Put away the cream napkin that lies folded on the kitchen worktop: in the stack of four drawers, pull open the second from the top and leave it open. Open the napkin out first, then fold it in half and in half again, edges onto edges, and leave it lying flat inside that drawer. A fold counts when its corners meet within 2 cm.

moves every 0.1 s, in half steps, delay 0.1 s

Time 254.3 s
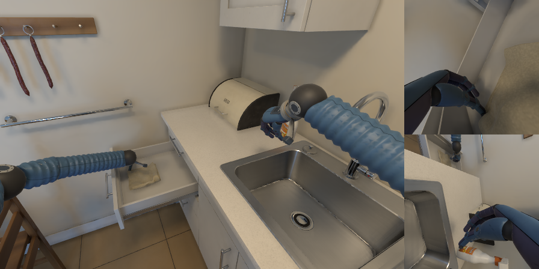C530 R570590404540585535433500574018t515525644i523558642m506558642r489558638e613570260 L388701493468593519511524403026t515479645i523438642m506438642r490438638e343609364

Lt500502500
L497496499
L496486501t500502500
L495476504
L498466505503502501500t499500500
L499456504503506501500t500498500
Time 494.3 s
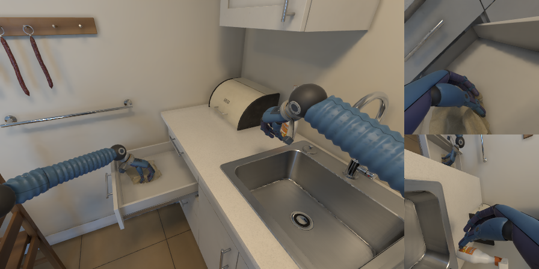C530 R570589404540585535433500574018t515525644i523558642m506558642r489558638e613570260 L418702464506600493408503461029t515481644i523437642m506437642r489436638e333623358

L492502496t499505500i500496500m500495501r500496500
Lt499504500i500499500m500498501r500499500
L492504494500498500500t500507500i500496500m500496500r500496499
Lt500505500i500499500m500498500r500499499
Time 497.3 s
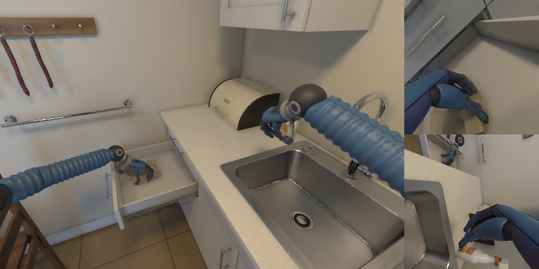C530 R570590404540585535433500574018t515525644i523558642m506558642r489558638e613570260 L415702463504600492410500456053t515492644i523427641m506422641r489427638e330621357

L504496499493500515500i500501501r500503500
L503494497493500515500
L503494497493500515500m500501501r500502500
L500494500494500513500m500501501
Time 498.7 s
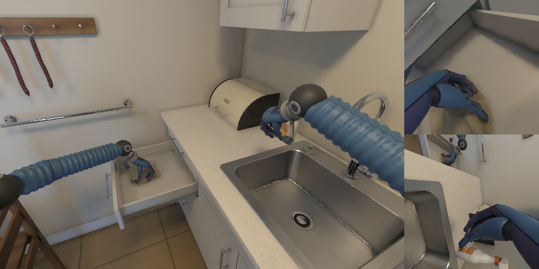C530 R570589404540585535433500574018t515525644i523558642m506558642r489558638e613570260 L415700463488598484413482454049t515491644i523429642m506426642r489432638e338616361

L504492494500482500500e503492503
L504488494500482500500
L504482494500482500500
L506482492500484500500
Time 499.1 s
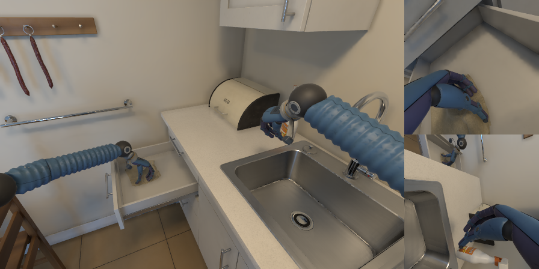C530 R570589404540585535433500574018t515525644i523558642m506558642r489558638e613570260 L416700462490598482420481443050t515491644i523426642m506426642r489425638e335613361

L507478489501486502500
L506472487500486500500
L508466487500486500500
L508462487500486500500
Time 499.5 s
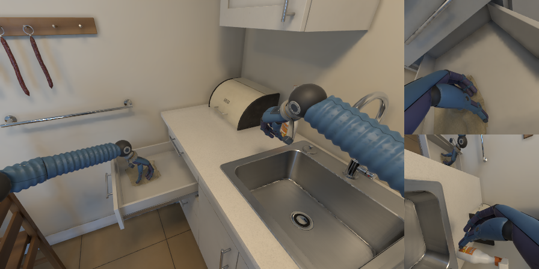C530 R570590404540585535433500574018t515525644i523558642m506558642r489558638e613570260 L417696460492598481427481435050t515491644i523426642m506426642r489425638e332610360

L508466493502486499500
L509478508507490496500
L511492520510492492500
L510500524511492490500e512508504
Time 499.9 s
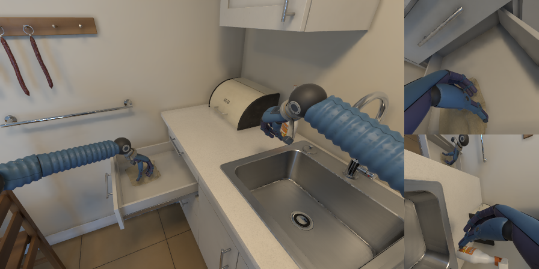C530 R570589404540585535433500574018t515525644i523558642m506558642r489558638e613570260 L419690460495598483433484428050t515491644i523426642m506426642r489425638e330608359

L510498524511492490500
L510494522511492490500
L508498516508494493500
L505498513507496496500
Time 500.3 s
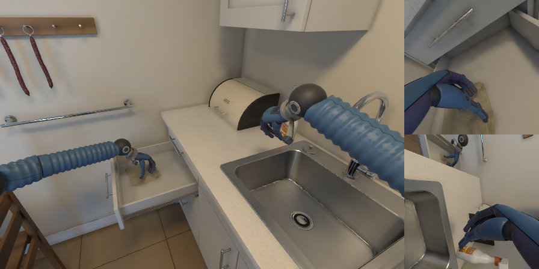C530 R570589404540585535433500574018t515525644i523558642m506558642r489558638e613570260 L422691466503599490436494423050t515491644i523426642m506426642r489425638e330608359

L504496507505498496500
hold
hold
hold
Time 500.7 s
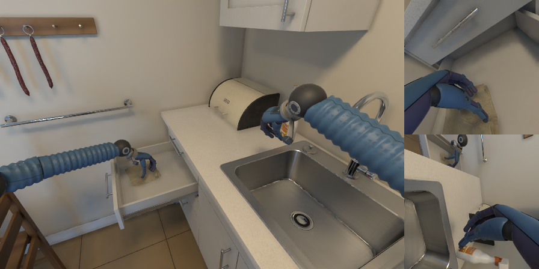C530 R570590404540585535433500574018t515525644i523558642m506558642r489558638e613570260 L423691468506600493438498422050t515491644i523426642m506426642r489425638e330609359

L498496501501494502500
L496496501501488502500
L491494503501482504500
L486492507502474506500
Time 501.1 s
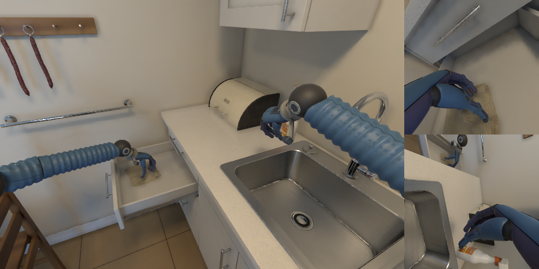C530 R570590404540585535433500574018t515525644i523558642m506558642r489558638e613570260 L422691468505600494441498419050t515491644i523426642m506426642r489425638e330609359

L486492507503468508500
L486492507503466508500
L484494508503466508500e516486509
L482492510503466509500
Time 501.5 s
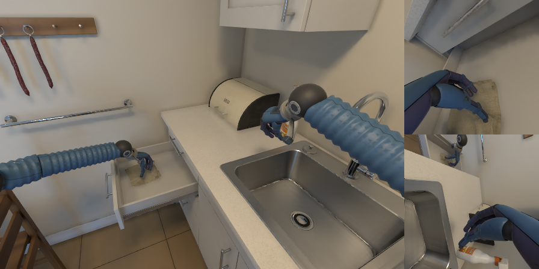C530 R570589404540585535433500574018t515525644i523558642m506558642r489558638e613570260 L419691470502600496460497408050t515491644i523426642m506426642r489425638e330606360

L482492510505464509500
L482492510504464507500
L482494508503464508500
L484494508503466508500
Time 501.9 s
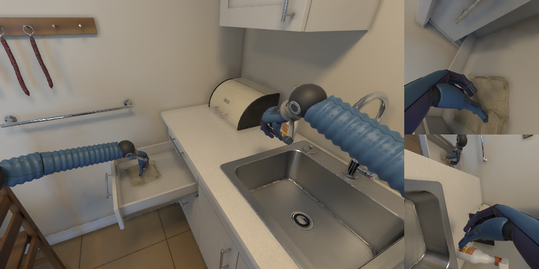C530 R570590404540585535433500574018t515525644i523558642m506558642r489558638e613570260 L414690473497600498485498401050t515491644i523426642m506426642r489425638e332603361

L484494510503466508500e535498515
L484494510503466509500
L482492510503464509500
L482492510503464508500
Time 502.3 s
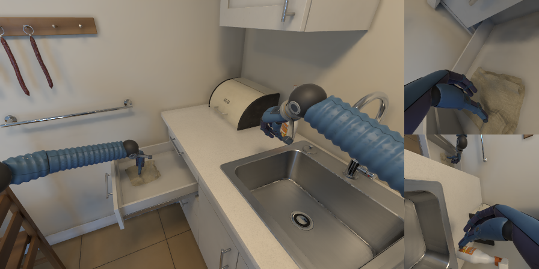C530 R570590404540585535433500574018t515525644i523558642m506558642r489558638e613570260 L410690475492600498511499401050t515491644i523426642m506426642r489425638e336602363

L484492508503468508500
L486494507503472508500
L489494506500478506500
L494496502499486504500
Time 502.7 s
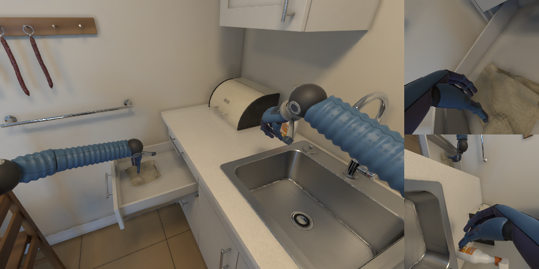C530 R570590404540585535433500574018t515525644i523558642m506558642r489558638e613570260 L406689478488599498534502406050t515491644i523426642m506426642r489425638e342603365

L496496499501492502500
L499496498
hold
hold
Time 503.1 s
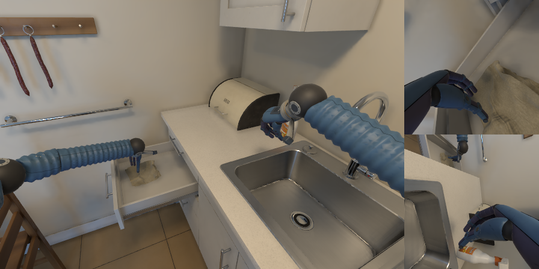C530 R570590404540585535433500574018t515525644i523558642m506558642r489558638e613570260 L405689478487599497541503409050t515491644i523426642m506426642r489425638e344603366

L503496497500506500500t500497500i500504500m500504500r500504500e512498504
L507496496500510500500t500495500i500505500m500505500r500505500
L511492494502518499500t500495500i500505500m500505500r500505500
L514496491502526499500t500495500i500505500m500505500r500505500
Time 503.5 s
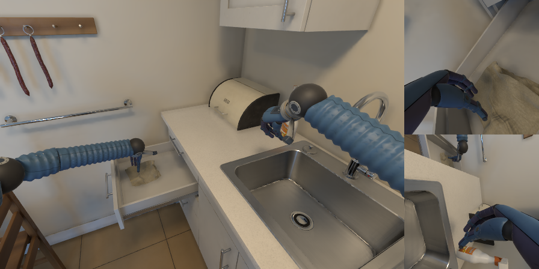C530 R570589404540585535433500574018t515525644i523558642m506558642r489558638e613570260 L406689478486599497537503407042t515487644i523430642m506430642r489429638e344602365

L516496490501530497500t500498501i500501500m500501500r500504500
L518496490501534497500t500494500i500504499m500502499r500503500
L518494490501536497500t499500500i500501500m500501500
L517494488501534497500t500497500i500502500m500502500
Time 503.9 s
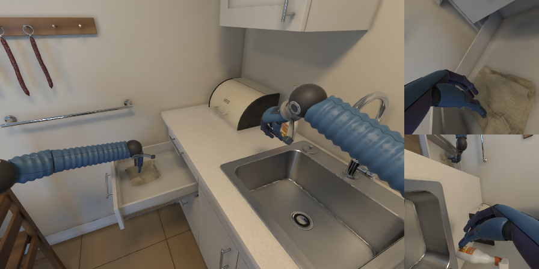C530 R570590404540585535433500574018t515525644i523558642m506558642r489558638e613570260 L410689477487599502514503401033t515481645i523434642m506433642r489434638e339602364

L518494490501534497500t500501500e490500497
L521496488501536497500
L520494489501534497500
L518496490501534497500
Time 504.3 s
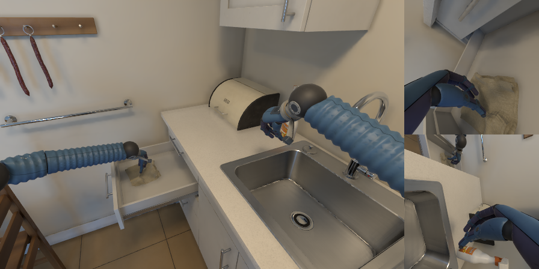C530 R570590404540585535433500574018t515525644i523558642m506558642r489558638e613570260 L414689475489599505488504401032t515481645i523435642m506434642r489434638e335602362

L518496490501536497500
L516496490501536496500t500499500i500501500m500501500r500502500
L513496489501534496500t500496500i500505500m500505500r500505500e497502499
L513498489501534496500r500505500
